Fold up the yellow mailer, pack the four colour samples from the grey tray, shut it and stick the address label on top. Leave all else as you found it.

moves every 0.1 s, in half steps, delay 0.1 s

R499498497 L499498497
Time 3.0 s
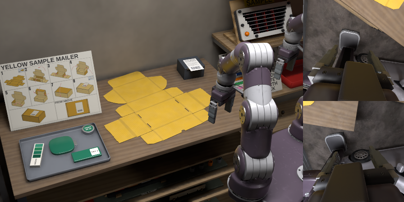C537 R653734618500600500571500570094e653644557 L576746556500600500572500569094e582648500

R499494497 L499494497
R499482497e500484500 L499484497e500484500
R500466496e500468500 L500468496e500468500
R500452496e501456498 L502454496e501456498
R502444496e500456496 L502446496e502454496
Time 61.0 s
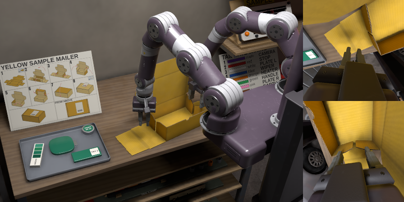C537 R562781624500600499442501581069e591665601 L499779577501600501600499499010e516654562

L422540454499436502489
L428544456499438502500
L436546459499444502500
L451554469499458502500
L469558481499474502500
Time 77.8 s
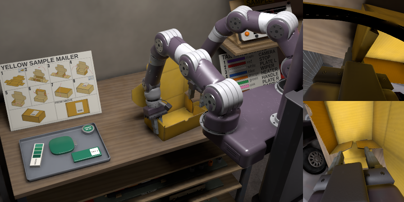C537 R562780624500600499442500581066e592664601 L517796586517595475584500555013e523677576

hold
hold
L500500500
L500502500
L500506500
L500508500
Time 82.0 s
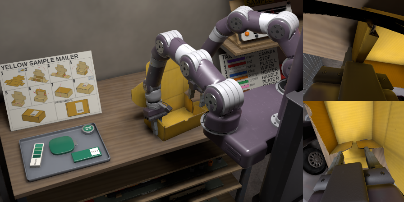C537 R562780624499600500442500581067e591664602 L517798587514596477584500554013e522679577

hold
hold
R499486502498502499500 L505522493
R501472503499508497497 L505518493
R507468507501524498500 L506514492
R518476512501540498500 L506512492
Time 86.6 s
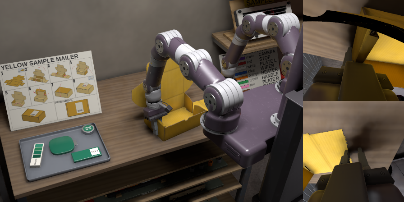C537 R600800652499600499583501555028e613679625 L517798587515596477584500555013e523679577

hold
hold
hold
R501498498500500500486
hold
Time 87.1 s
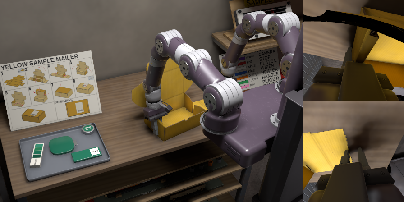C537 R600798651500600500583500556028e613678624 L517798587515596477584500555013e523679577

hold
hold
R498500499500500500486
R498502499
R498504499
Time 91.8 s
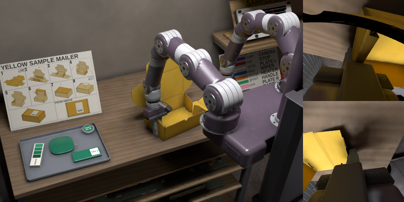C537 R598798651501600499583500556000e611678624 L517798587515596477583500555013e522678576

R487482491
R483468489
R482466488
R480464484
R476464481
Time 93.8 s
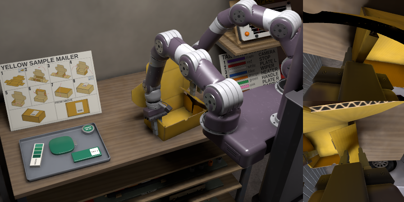C537 R559769624501600500583499556045e593656600 L517798587515596477583500555013e522679577

R490530490499500502537
R496518495
hold
hold
R503500499
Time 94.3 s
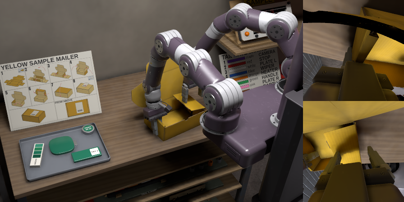C537 R556774623500600499583500556085e590661599 L517798587515596477583500555013e522679577

hold
hold
R501502498
R501504498 L505504493
R502508497499500497500 L505500493
R502510497
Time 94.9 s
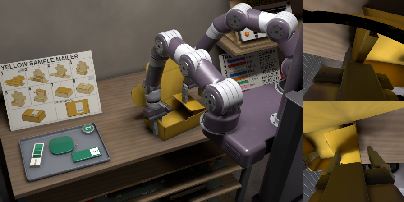C537 R556775623500600499583500556085e590661599 L517798587515596477583500555013e522679577

R502512494497498498500
R502510494497498498500
R503510495497500498503
R503512495497500498500
R503512495497498498500
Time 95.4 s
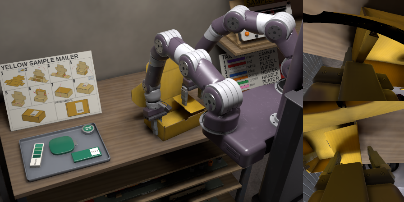C537 R556777622502600497583500556088e589664600 L517798586515596477584500555013e522678576

R502510494497498498500
R502510494497500498500
R502510494497500498500
R503510492496500495497
R503510492496500495500
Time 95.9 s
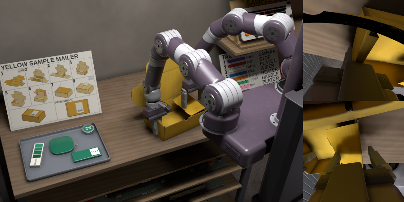C537 R556780621504600494582501557088e587667601 L517798586515596477584500555013e522678577

R503510492495500497496
R505510493495500497500
R505510493495500497496
R505510493495500497500
R506510495495500497497
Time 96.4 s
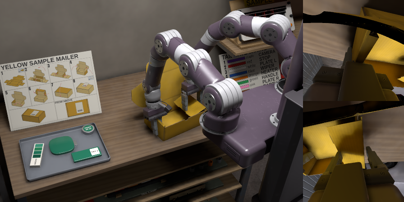C537 R557783619507599489583500556077e586670602 L517798586515596477584500555013e522678576

R506510495497500498500
R506510495495500497500
R506510495
R506510495497500498495
R506512495495498497500
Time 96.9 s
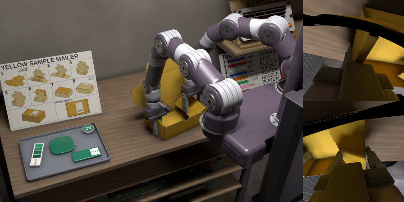C537 R558786618510598485583500556074e585673603 L517798586515596477584500555013e522678576

R505510496495498497500
R507510497497500498500
R508510496497500498495
R508510496496500495500
R508510496496500495497
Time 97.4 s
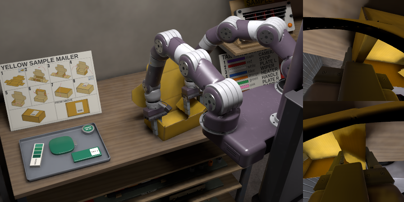C537 R559789617512597481582500557064e585676604 L517798586515596477584500555013e522678576

R508510496497500498500
R507510497497500498496
R507510497497500498500
R507510497497500498497
R508510498497500498500
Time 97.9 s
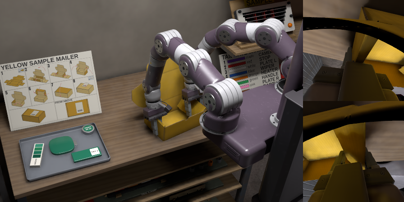C537 R560792616515596478582500557057e584680605 L517798586515596477584500555013e522678576

R508510498497500498496
R508508498497500498500
R510508500497500498495
R512508501
R511506502498500499493
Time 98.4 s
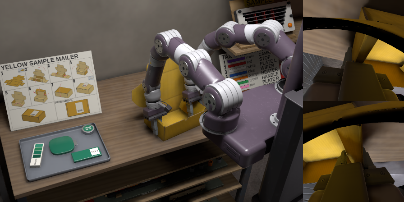C537 R562794616517595475582500557046e584683606 L517798586515596476584500555013e522678576

R511504502
R511502505501500498473
R513502506
R495498497500500500500 L504498501500500500500
R493498493
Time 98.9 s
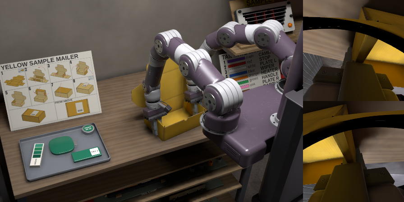C537 R564795617517595474583501556016e585684608 L517798586515596477584500555013e522678576

hold
hold
hold
hold
R501500498
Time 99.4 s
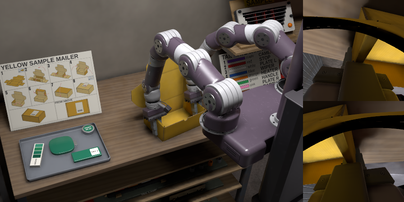C537 R564795617517595474583501556016e585684607 L516798586515596477584500555013e522678576

R506500499503498499500
R507500500
R506500502
R504502501
R503504499
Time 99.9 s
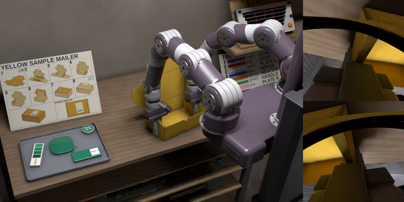C537 R565795617517595474582501557015e585683608 L517798586515596477584500554013e522678576

R503504499501500498500
hold
hold
hold
R503506499
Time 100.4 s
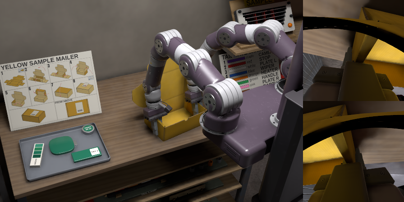C537 R565796618517595475583500556015e585684608 L517798586515596477584500554013e522678576

R503510499
R503512499
R503514499
R503518499
R502520497
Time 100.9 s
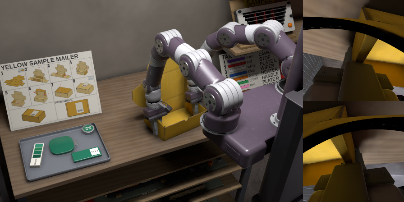C537 R565796618517595475583500556015e585684608 L517798586515596478584500554013e523678576

R502520497
R503522495
R503524495
R503524495
R505526493
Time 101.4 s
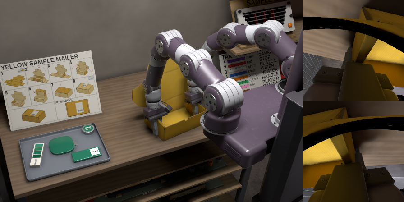C537 R565797618515596478582500557014e585685608 L517798586514596477584500554013e522678577

hold
hold
R506522492
hold
hold
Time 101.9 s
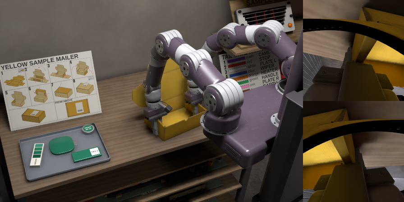C537 R564798618515597479582500557014e585685607 L517798586514596477584500554013e522678577

R505508496495500497497 L501496498498500499500
R503496499498500499500 L500492500500500500500
R503484499499500497500 L500484500
R506474502 L503476502
R521474519 L518474520
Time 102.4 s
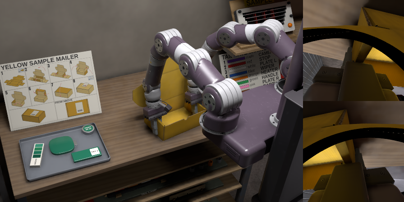C537 R564797619514597480582500557014e586683607 L516796587515596477584500554013e523677576

R534480543 L532478541
R541488557498498499500 L539488556
R541496560 L540496559502500501500
R540498559 L538500558502498501500
R537498552 L535500551
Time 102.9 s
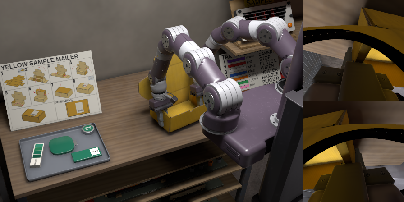C537 R572793630514597479582501558014e591680614 L524792597515596476584500555013e530676580

R525498531 L522500532
R512498511 L509500511
hold
hold
B500501500
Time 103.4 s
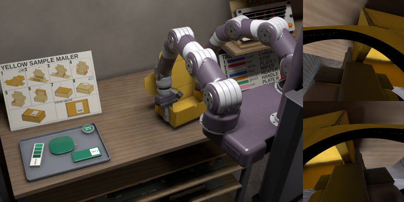C537 R577793637514597479582501558014e595681618 L529792604515596477583500556013e534678583

B502507497
B505519491
B509532485
B512544480
B515554476
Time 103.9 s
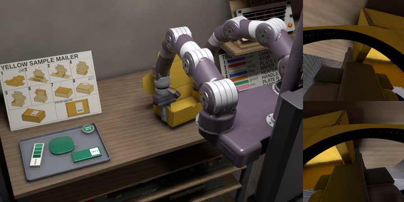C537 R573793636513597479583501556014e590681616 L525792604514596476584501554013e529678582

B517559473
B518561472
B517559473
B515554475
B513546479
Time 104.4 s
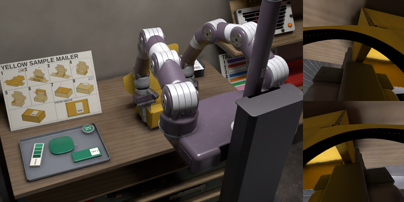C537 R553793630512597478588500548014e569681608 L502793603513596475589500545013e505678581

B510535484
B506522490
hold
hold
hold
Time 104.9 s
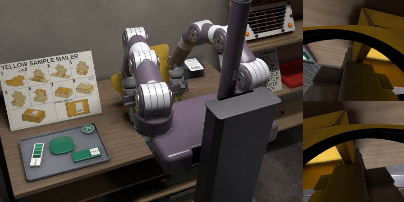C537 R542793627511597477590500543014e558681605 L490793603512596475591500541013e493678581

hold
hold
hold
hold
hold
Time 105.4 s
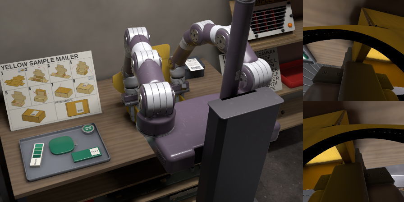C537 R543793628511597477590500543014e558681605 L491793603511596475591500541013e492678581

hold
R501512498500500500500 L501512498500500500500
R501524498 L501524498
R501522498 L501524498
R500512500500500500497 L501512498
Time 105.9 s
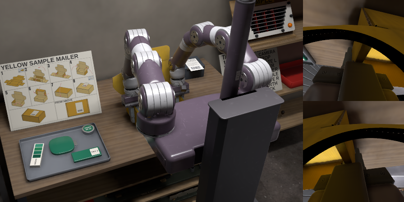C537 R543796627510597477590501543014e558684606 L491795603512596474591500541013e492681582

R501506498 L499506497
R501506498 L502504496
L502504496
hold
hold
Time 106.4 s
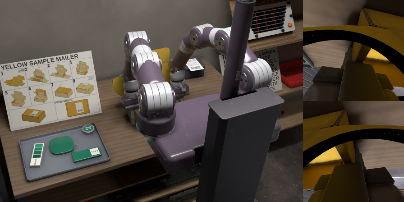C537 R543798628510597478590501543014e558686606 L491797603511596476591500541013e492683582

R503500493495502497512 L505498494495500497517
R506492487491504496518 L508490493491500496519
R505472489495504497500 L504460495498502499500
R503446493502504501500 L501430503509502504500
R500420500513502506500 L498410504518500508500
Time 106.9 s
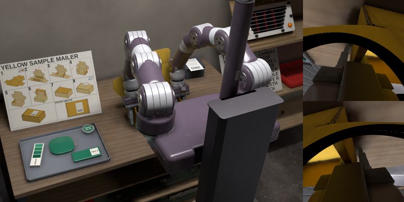C537 R544796627511596475591501541032e558684606 L492795603512596474591500541032e493680581

R503408503518500508500 L495410502521498512500
R510408511522500510500 L480422495521490512500
R524416520524500511486 L465440486517476510504
R551434532518500508500 L439466470509458509500
R579450543512500503476 L422488455504444506500
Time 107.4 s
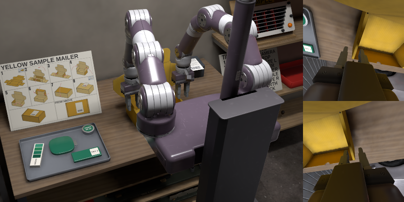C537 R546774629502600492592501540032e564660599 L488774602504600492588500548036e493656574

R595462548508500502500 L414500447500436504500
R594466545505500503468 L412502446500434504504
R575474532504500502500 L411502446500434504500
R550482521504500500500 L410502443500432504500
R524490509 L409500445500432504500
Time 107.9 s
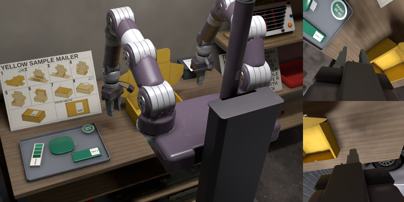C537 R567764640498600499592502540000e580651600 L465773590503600496549502587040e477653565

L411502446500434504504
R500498500 L410502447500434504500
L410504447500434504500
L420510450500440504500
L430522457500448504500
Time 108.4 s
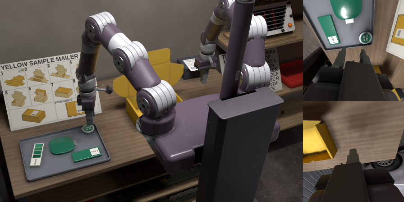C537 R570763642499600501592501540000e581650600 L441774576502600499490501600044e461654554

L452544469500464504500
L473562483500480504500
L490558493
L497542497499498502500
L503522499
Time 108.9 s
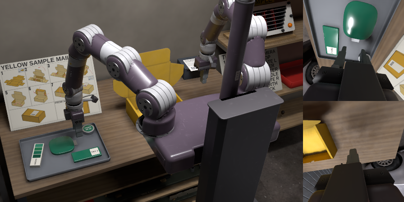C537 R570763642499600501592500540000e581650600 L430785570501600500463501593044e452665551

hold
hold
L501498498
hold
hold
hold
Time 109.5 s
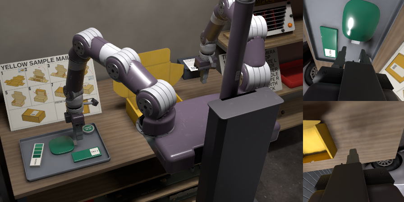C537 R570763642499600501592500540000e581650600 L430789570500600499463501593044e452667552

hold
R503498497 L503496497
hold
hold
L502498496
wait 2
L498510499
